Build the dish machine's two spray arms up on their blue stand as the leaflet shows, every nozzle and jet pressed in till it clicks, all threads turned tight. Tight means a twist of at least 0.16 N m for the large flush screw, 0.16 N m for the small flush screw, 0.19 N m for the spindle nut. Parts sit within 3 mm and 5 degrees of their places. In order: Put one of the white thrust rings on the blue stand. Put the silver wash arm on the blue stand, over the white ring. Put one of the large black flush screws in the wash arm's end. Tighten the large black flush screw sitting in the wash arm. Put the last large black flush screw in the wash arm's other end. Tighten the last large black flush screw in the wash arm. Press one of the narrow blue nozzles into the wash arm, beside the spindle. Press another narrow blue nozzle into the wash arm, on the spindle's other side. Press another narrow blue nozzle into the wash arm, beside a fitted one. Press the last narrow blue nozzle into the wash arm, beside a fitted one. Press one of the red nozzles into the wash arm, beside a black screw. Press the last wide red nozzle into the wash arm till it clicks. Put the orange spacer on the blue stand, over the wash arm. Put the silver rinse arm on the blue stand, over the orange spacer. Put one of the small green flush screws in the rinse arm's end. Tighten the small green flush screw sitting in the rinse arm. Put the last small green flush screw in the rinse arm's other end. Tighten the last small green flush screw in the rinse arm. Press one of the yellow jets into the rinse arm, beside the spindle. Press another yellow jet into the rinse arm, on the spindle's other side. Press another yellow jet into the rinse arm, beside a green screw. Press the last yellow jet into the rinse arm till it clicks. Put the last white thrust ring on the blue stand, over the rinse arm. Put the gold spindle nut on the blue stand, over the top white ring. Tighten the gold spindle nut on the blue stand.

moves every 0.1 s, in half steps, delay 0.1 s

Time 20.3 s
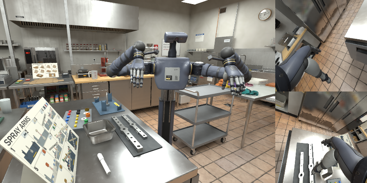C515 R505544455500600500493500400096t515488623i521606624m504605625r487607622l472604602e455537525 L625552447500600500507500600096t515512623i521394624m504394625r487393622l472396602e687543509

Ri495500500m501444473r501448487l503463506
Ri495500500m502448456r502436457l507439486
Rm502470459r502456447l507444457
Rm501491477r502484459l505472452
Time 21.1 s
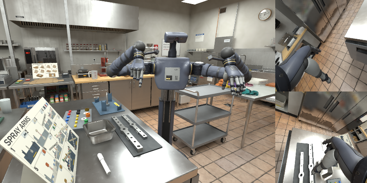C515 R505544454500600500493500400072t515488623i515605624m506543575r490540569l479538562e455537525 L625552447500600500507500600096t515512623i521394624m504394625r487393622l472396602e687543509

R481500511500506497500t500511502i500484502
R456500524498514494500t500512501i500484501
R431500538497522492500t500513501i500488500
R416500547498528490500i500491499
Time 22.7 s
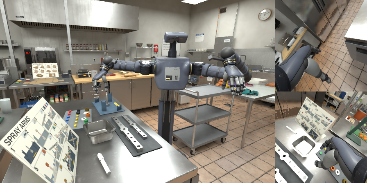C515 R436568489520595476423500436031t515515625i515578625m506544574r490540567l478539560e439528596 L625552447500600500507500600096t515512623i521394624m504394625r487393622l472396602e687543509

R418556547492526496500
R418556547492528496500
R420556546491528494500
R423554544491528494500
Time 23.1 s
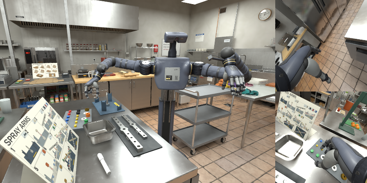C515 R420579497519593468413500450030t515515625i515578625m506544574r490540567l478539560e442523605 L625552447500600500507500600096t515512623i521394624m504394625r487393622l472396602e687543509

R433546540492524496500
R445538533494518499500
R468524520496512501500
R489508508
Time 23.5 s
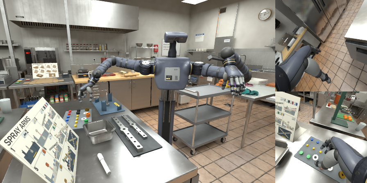C515 R408587503516590460407500463030t515515625i515578625m506544574r490540567l478539560e443523607 L625552447500600500507500600096t515512623i521394624m504394625r487393622l472396602e687543509

hold
hold
hold
R500506500e500512500 L500506500e500508500
R500520500e500526500 L500520500e500522500
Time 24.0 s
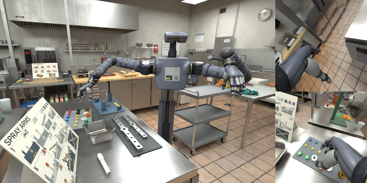C515 R408588504515591460407500464030t515515625i515578625m506544574r490540567l478539560e443523607 L625552447500600500507500600096t515512623i521394624m504394625r487393622l472396602e687544509

R500536500e500540500 L500536500e500536500
R502548499e499546498 L500548500e501546502
R502556499e498546497 L500556500e502550503
R500548500e498540497 L500548500e501544502
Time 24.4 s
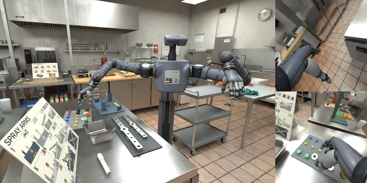C515 R408596503515591460407500464030t515515625i515578625m506544574r490540567l478539560e443533607 L625561447500600500507500600096t515512623i521394624m504394625r487393622l472396602e687553509

R498536501e499536498 L500536500e500536500
R500530500e500532500 L501530502e500532500
R500530500e500532500 L501530502e500532500
R500530500e500532500 L500530500e500532500
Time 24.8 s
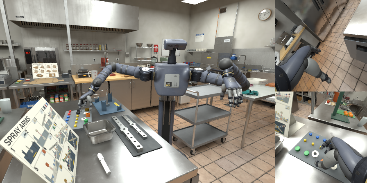C515 R408605503515591460407500464030t515515625i515578625m506544574r490540567l478539560e442540607 L625569447500600500507500600096t515512623i521394624m504394625r487393622l472396602e687561510

R500526500e501530502 L500526500e499528498
Re502524503 Le498518497
hold
R501498502
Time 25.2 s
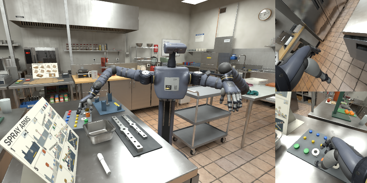C515 R408609503515591460407500464030t515515625i515578625m506544574r490540567l478539560e443545608 L625573447500600500507500600096t515512623i521394624m504394625r487393622l472396602e687565509

hold
hold
hold
R498504497
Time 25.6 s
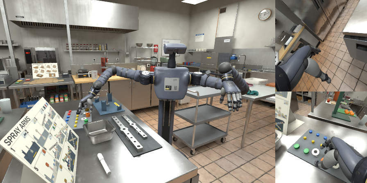C515 R408609503515591460407500464030t515515625i515578625m506544574r490540567l478539560e443545608 L625573447500600500507500600096t515512623i521394624m504394625r487393622l472396602e687565509

R497506492
R497506492
R497506492
R497506492
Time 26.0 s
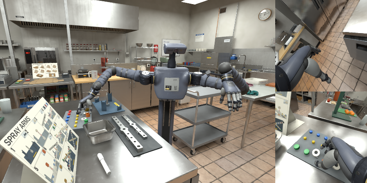C515 R407610502515591460407500464030t515515625i515578625m506544574r490540567l478539560e442546606 L625573447500600500507500600096t515512623i521394624m504394625r487393622l472396602e687565509

R497506492
R497506492
R497506492
R496506491
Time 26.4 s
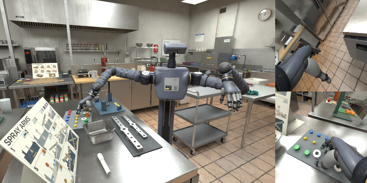C515 R406611500515591460407500464030t515515625i515578625m506544574r490540567l478539560e441547604 L625573447500600500507500600096t515512623i521394624m504394625r487393622l472396602e687565509

R496506491
R495506493
R495506493
R497506492502500499500 L500500500
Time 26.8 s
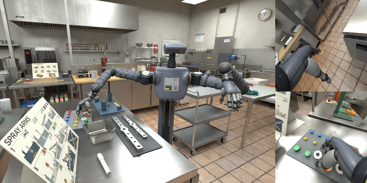C515 R405613498515591460407500464030t515515625i515578625m506544574r490540567l478539560e440548602 L625573447500600500507500600096t515512623i521394624m504394625r487393622l472396602e687565509

R497506492
R498506494
R498508497
R499510498
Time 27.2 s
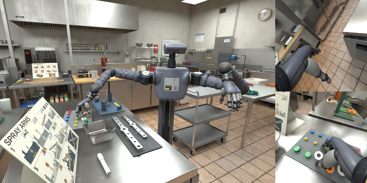C515 R405614497516591461407501464030t515515625i515578625m506544574r490540567l478539560e440548600 L625573447500600500507500600096t515512623i521394624m504394625r487393622l472396602e687565509

R499510498
R502510499
R502510499
R500508500
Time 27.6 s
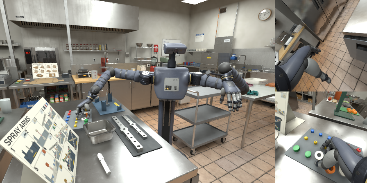C515 R405617497516591461407500464031t515515625i515578625m506544574r490540567l478539560e440549599 L625573447500600500507500600096t515512623i521394624m504394625r487393622l472396602e687565509

R500506500
R500508500
R500510500
R499502498
Rt498500499
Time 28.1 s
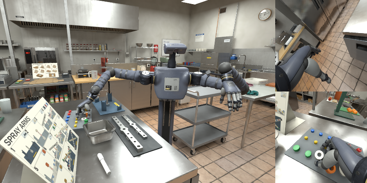C515 R405617497516591461407501463030t516516625i515578625m506544574r490540567l478539560e439549599 L625573447500600500507500600096t515512623i521394624m504394625r487393622l472396602e687565509

hold
Ri499500500
Rt499500500
hold
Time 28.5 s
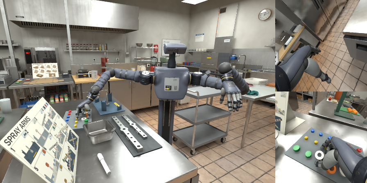C515 R405617496516591461407500463030t515515624i515578625m506544574r490540567l478539560e439549599 L625573447500600500507500600096t515512623i521394624m504394625r487393622l472396602e687565509

R500502503t500501501i500499501
R501502504t500505500i500495500
R502500506498502501500
Rt500505500i500494500
Rt500504500i500495500
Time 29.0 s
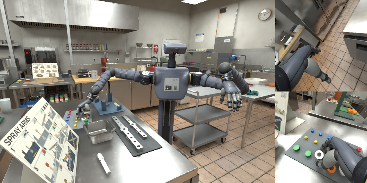C515 R405617497515591460407500464025t515519624i515574625m506544574r490540567l478539560e440548600 L625573447500600500507500600096t515512623i521394624m504394625r487393622l472396602e687565509

Ri500495500
Rt500504500i500494500
Ri500494500
Rt499500500i500498500
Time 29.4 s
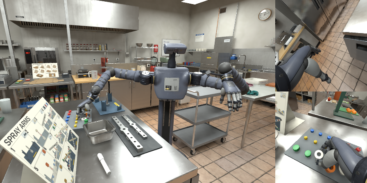C515 R405617497515591460407500464020t516522624i515569626m506543574r490540567l478539560e440548600 L625573447500600500507500600096t515512623i521394624m504394625r487393622l472396602e687565509

Rt500505499i501494498m500500499r500500499l500500499
Rt500509498i501491497m500500497r500500497l501500497
Rt500507499i500494499
Rt500507499m500500497r500500497
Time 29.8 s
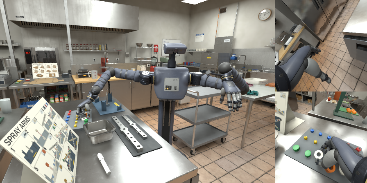C515 R405617497515591460407500464018t515522624i515568625m506544572r490540564l479539558e440548600 L625573447500600500507500600096t515512623i521394624m504394625r487393622l472396602e687565509

Rm500500497r500500497l500500497
Rt500507499i501493499m500500497r500500497
R500496500m500500497r500500497 L500496500
R500486500m500500497r500501497l500501498e500484500 L500484500e500484500
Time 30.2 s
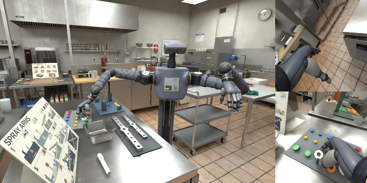C515 R405616497515591460407500464018t515523624i515568626m506544568r490540561l479539555e440548600 L625573447500600500507500600096t515512623i521394624m504394625r487393622l472396602e687565509

R500472500e499470498 L500470500e500470500
R501460502e499458498 L500460500e500458500
R501450502e500454500 L501452502e499454498
R500444500i501493498m500501499r499501499l500501499e501454502 L501444502e498452497
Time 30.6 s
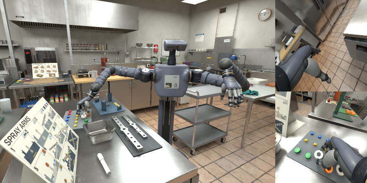C515 R405608497515591460407500464018t515523624i515568626m506544566r490541559l479540553e440540600 L625564447500600500507500600096t515512623i521394624m504394625r487393622l472396602e686556509

R500454500e501460502 L500454500e499458498
R500464500e500466500 L500464500e500464500
R500464500e500466500 L500466500e500464500
R500462500e500464500 L500464500e500464500
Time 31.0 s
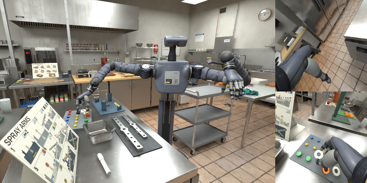C515 R405599497515591460407500464019t515522624i515568625m506545566r490542558l478541553e440532600 L625555447500600500507500600096t515512623i521394624m504394625r487393622l472396602e686547509

R500464500e499464498 L500466500e500464500
R500462500e499462498 L500462500e500462500
R500458500e500458500 L500458500e500460500
R500460500e500458500 L500458500e500460500
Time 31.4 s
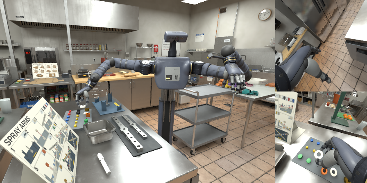C515 R405589497515591460407500464019t515522624i515568625m506545566r490542558l478541553e440523600 L625545447500600500507500600096t515512623i521394624m504394625r487393622l472396602e686539509

R500460500e500458500 L501460502e501458502
R500460500e499458498 L501462502e501458502
R501468502e499458496 L500468500e502462503
R501482502e499472496 L500480500e502476503
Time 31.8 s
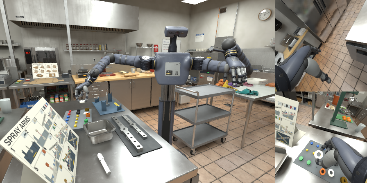C515 R405582497515591460407500464019t515522624i515568625m506545566r490542558l478541553e440514600 L625538447500600500507500600096t515512623i521394624m504394625r487393622l472396602e686530509

hold
hold
hold
hold
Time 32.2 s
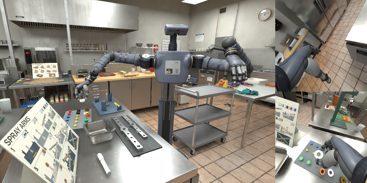C515 R405581497515591460407500464019t515522624i515568625m506545566r490542558l478541553e440513600 L625538447500600500507500600096t515512623i521394624m504394625r487393622l472396602e687529509

R500498500
R504498509
R511498534500496500500
R519498562500494500500
R528496585500494500500
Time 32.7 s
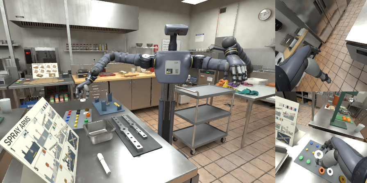C515 R407581504516591461407500462019t515522624i515568625m506545566r490542558l478541553e442509606 L625538447500600500507500600096t515512623i521394624m504394625r487393622l472396602e687529509

R528496600500492500500
R526498607500490500500t502508499e551454569
R523500606500490497500t502510498i501492498m500500499r500501499e554446560
R521502607500490497500t501511498i501490498m500500498l500500499e555430540
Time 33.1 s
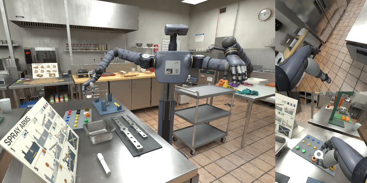C515 R412581527518591462410500456019t516523624i515568625m506545565r490542558l478541553e452499621 L625537447500600500507500600096t515512623i521394624m504394625r487393622l472396602e686529509

R521502607500492500500t500512497i501489497r500501498e549402504
R524500605500492500500t501513497i502487497e540382463
R531498603502490499500t500509498i501491498m500500499l500501499
R534498601500490500500t501510498i502490498
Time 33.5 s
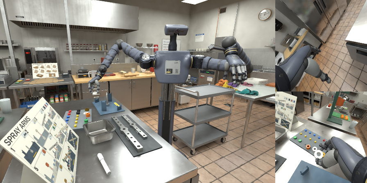C515 R417581551520591463413500451018t516523624i515568625m506545564r490543556l478541551e462477618 L625537447500600500507500600096t515512623i521394624m504394625r487393622l472396602e686529509

R540500599499490498500t501511498i502489497
R546500597499492498500t500513497i502487497
R549500590500492497500t501514497i502486496
R544500574502492499500e511476485
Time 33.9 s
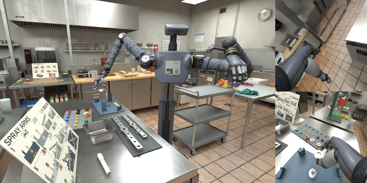C515 R424581570522591464416499446018t516523624i515568625m506545563r490543556l478542551e469470618 L625537447500600500507500600096t515512623i521394624m504394625r487393622l472396602e687529509

R532500553500494500500e499482474
R516502523e495492482
R503502505t501513497i502488497e496498491
Rt500511498i501490498e498500497
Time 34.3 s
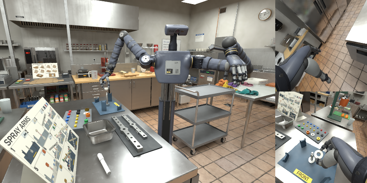C515 R430580579524591465418499443018t516523624i515567625m506545563r490543556l478542551e469467615 L625538447500600500507500600096t515512623i521394624m504394625r487393622l472396602e687529509

Rt500507499i501494499
R500502497t500506499m500500501l501499501
R504506488r500500501e494502495
R506510481e489502491
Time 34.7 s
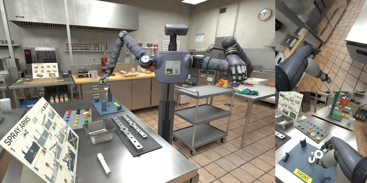C515 R430581579524590465418500443018t516523624i515568626m506545564r490543556l478541551e469468615 L625537447500600500507500600096t515512623i521394624m504394625r487393622l472396602e686529509

R505512479e489504491
R505510479e489504491
R505510479e489504491
R505512482e487506492
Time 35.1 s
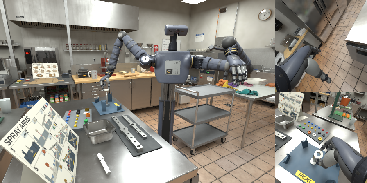C515 R431584574524590465418500443018t516523624i515568626m506545564r490543557l478541552e466468612 L625537447500600500507500600096t515512623i521394624m504394625r487393622l472396602e686529509

R504518488e485510493
R503522493e483514497
R500524497
R500522500
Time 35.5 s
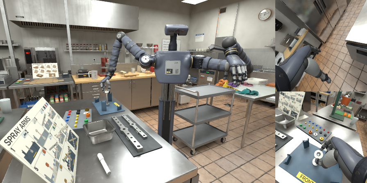C515 R432588572524590465418500443018t516523624i515568626m506545564r490543557l478541552e463472612 L625537447500600500507500600096t515512623i521394624m504394625r487393622l472396602e687529509

R501522502
R501526502
R500534500
R500542500t500506499i501492498m500500501r500499501l500500501
